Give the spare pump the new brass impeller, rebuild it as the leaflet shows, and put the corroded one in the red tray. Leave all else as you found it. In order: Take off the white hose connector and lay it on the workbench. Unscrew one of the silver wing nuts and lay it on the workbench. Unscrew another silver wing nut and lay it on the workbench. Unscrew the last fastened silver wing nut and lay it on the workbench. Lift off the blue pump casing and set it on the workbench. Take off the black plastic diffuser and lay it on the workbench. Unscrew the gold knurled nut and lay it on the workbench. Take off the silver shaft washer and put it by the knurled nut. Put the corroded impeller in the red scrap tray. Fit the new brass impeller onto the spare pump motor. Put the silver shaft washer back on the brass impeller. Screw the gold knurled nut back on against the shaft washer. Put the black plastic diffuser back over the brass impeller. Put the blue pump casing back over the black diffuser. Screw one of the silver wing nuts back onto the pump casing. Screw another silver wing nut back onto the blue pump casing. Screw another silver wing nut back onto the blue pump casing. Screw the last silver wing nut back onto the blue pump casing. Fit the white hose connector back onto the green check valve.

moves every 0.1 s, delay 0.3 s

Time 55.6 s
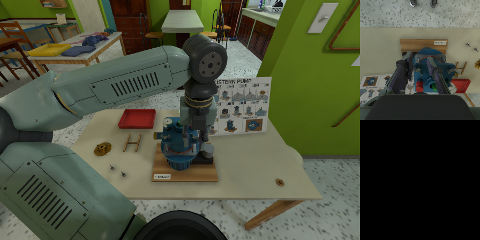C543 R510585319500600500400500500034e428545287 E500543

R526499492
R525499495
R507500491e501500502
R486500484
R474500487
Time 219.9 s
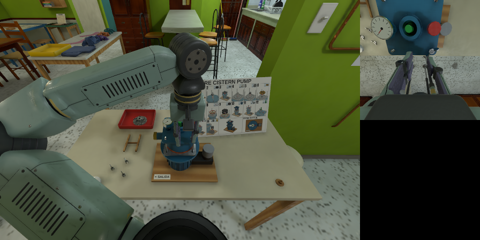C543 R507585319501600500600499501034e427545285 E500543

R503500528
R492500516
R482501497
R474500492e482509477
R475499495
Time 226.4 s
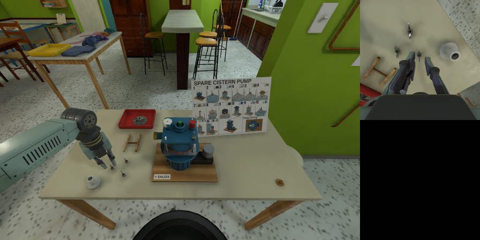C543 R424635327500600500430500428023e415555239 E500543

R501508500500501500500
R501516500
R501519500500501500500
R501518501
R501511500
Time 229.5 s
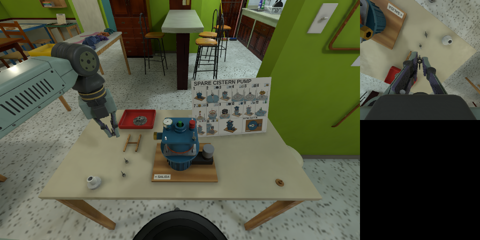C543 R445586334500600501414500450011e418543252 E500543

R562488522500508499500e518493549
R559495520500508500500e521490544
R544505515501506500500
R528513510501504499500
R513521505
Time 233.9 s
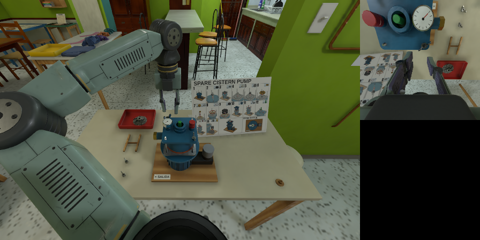C543 R488584359500600500400500499034e430545291 E500543

R519500502
R527501509
R525501505
R506500508
R486500516
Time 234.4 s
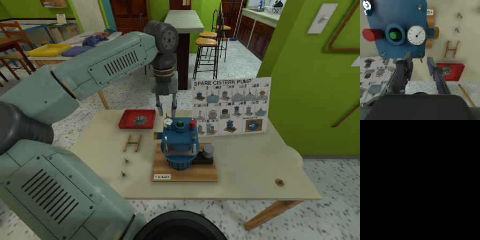C543 R491584354500600500400500499034e431544291 E500543

R474500513
R475500502
R486500484
R497500472
R508500484
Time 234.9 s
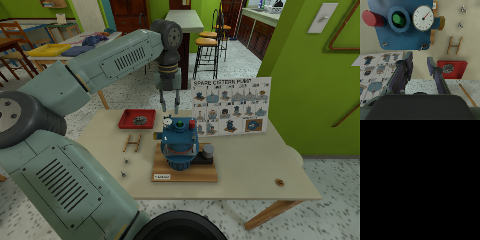C543 R488584359500600500400500499034e430545291 E500543

R518500502
R526501508
R525501505e512498518
R506500509
R487500516
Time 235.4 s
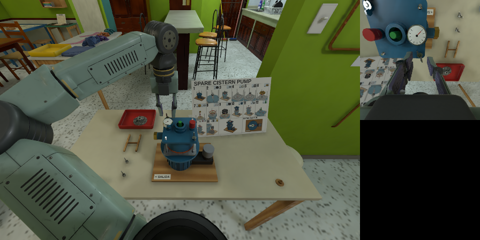C543 R491584354500600500400500499034e431543291 E500543

R475501513
R475500503
R486499484
R498500472
R508500483
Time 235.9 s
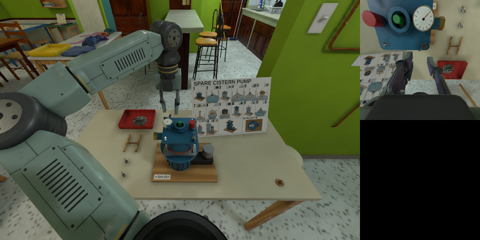C543 R488585359500600500400500499034e430545291 E500543

R518500501
R526501508
R525501505
R506500509
R486500516
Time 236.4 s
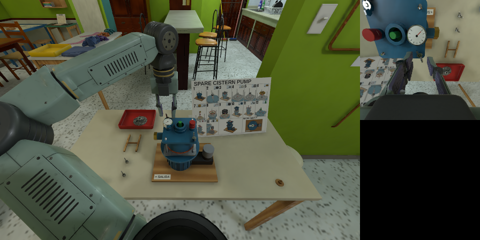C543 R491585354500600500400500499034e431544291 E500543

R475501513
R476500502
R486499484
R497500472
R508500484
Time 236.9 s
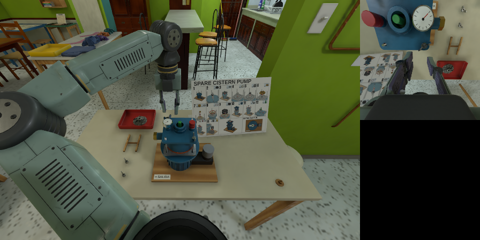C543 R488585359500600500400500499034e430545291 E500543

R518500503
R526501509
R525501505
R507500508
R486500516
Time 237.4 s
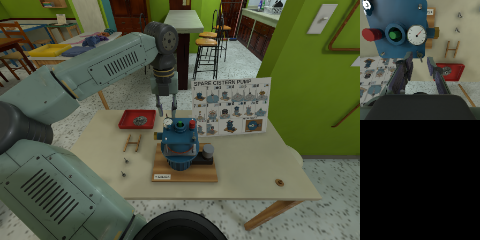C543 R491585354500600500400500499034e431544291 E500543

R475500514
R476500502
R485500484
R497500472
R508500483
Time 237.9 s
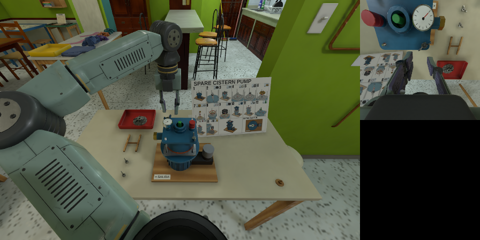C543 R488585359500600500400500499034e430545291 E500543

R518500502e509499514
R526501508
R527501503
R518500499
hold
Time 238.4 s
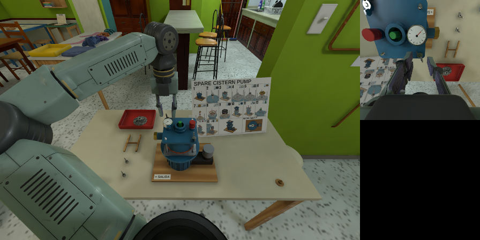C543 R491585354500600500400500499035e431544291 E500543

hold
hold
R488499510
R477500518
R473501514
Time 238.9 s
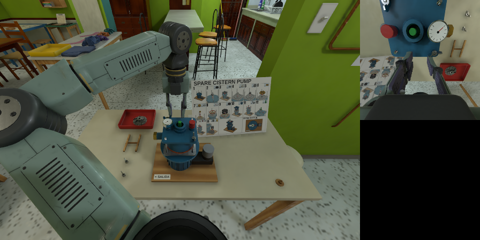C543 R497585354500600500400500499034e433543293 E500543

R476500502
R486499484
R497500472
R509500484
R518500502
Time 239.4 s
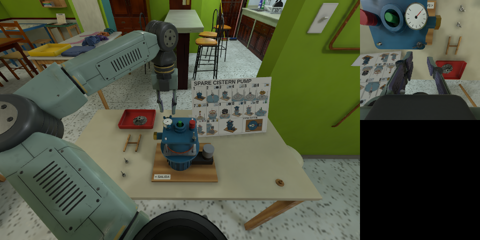C543 R486585358500600500400500499034e429545289 E500543

R526501509
R525501505
R507500508
R486500516
R475501513
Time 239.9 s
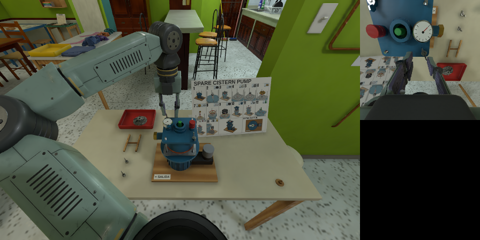C543 R493585354500600500400500499035e432543292 E500543

R476500502
R486499484
R497500472
R508500484
R518500502
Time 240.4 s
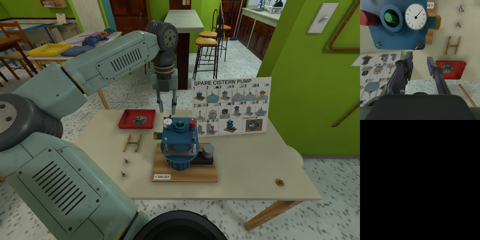C543 R486585358501600500400501499034e429545289 E500543

R526501508
R525501505
R506500509
R487500516
R475501513
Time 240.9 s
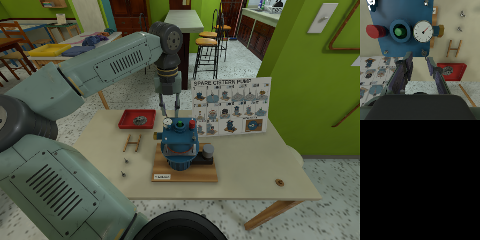C543 R493585354500600500400500499035e432542292 E500543

R475500503
R486500484
R496500470500498500495
R503500475499485501500e494495484
R507501487499474500488
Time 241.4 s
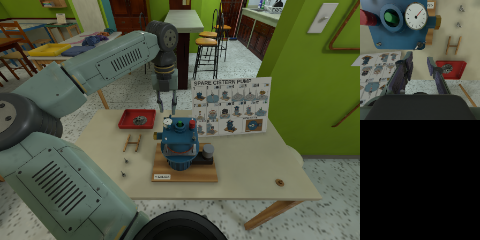C543 R486585358501600500400501499034e429544288 E500543

R506505497499479500500
R503510499499491500500
hold
R500502500500500500485
hold
